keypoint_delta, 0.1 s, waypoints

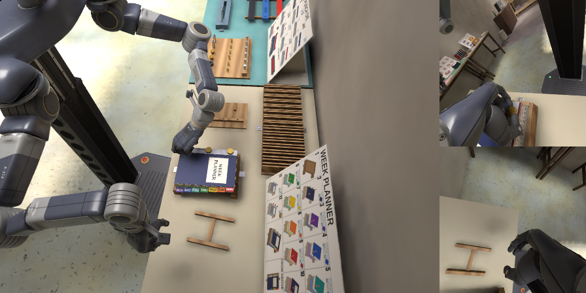R -196 770 227, 34 82 46, -48 57 -66, 29, tips 14 25 124, 23 68 126, 7 69 125, -10 40 66, -22 39 59. L -160 869 558, 1 100 0, 84 -1 55, 9, tips 19 -30 106, 18 -64 107, 7 -45 63, -10 -41 57, -22 -42 51. Base. Camera 956, -4 84 55, 100 5 0

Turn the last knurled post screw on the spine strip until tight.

R501501498496501500500496506t500500500i500500500m499500500r500500499l500500500 L501502498495499486504499513t499489495i502513494m500500500r500498499l500500500 B500499500
